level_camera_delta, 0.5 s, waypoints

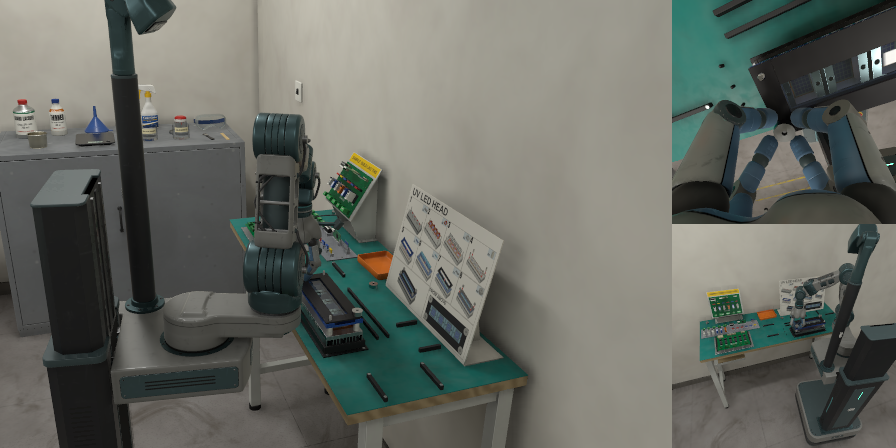R -75 693 1470, 0 100 0, -71 0 -70, 29, tips 0 -24 157, 24 0 157, 0 24 157, -24 0 157. Base. Camera 792, 1 36 93, 100 -3 0

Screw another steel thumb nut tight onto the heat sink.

R500500500500625500494t500504500i496500500m500495499r508500499 B500500500
